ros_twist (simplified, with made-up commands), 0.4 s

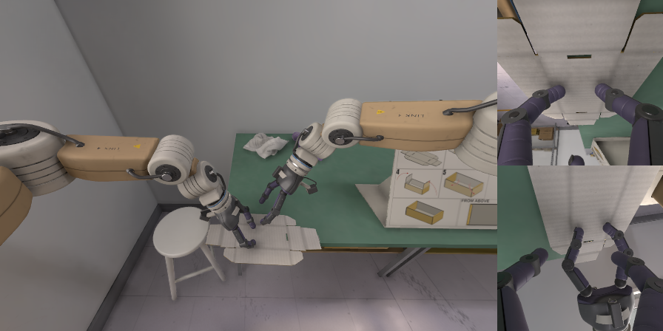R 421 -38 78, -20 51 -83, -97 2 24, 73, tips 0 -46 146, 0 44 147. L 383 -6 18, -1 -50 -86, 100 -2 0, 34, tips 0 25 146, 0 -25 146. Base. Camera 121 1 465, 79 1 -61, 1 -100 0

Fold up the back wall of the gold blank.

right_twist: {linear: {x: 0.005, y: 0.001, z: -0.023}, angular: {x: 0.00, y: 0.00, z: 0.00}}
right_gripper: {position: 0.074}
right_thumb: {thumb_x: 0.000, thumb_y: 0.000, thumb_z: 0.000}
right_index: {index_x: 0.000, index_y: 0.000, index_z: 0.000}
left_twist: {linear: {x: -0.004, y: -0.006, z: 0.004}, angular: {x: 0.01, y: -0.24, z: 0.00}}
left_gripper: {position: 0.034}
left_thumb: {thumb_x: 0.000, thumb_y: 0.000, thumb_z: 0.000}
left_index: {index_x: 0.000, index_y: 0.000, index_z: 0.000}
cmd_vel: {linear: {x: 0.000, y: 0.000}, angular: {z: 0.000}}
